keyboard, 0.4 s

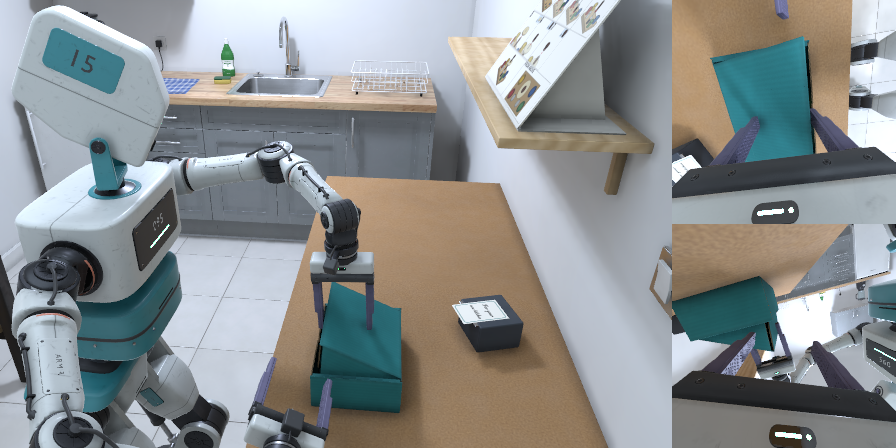R -68 748 787, 11 0 99, -92 -39 10, 105. L 23 743 950, 5 100 -1, -99 5 10, 93. Base. Camera 1673, 0 47 88, 100 0 0

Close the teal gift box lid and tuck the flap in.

L> a3 f11 w1 l5 x1
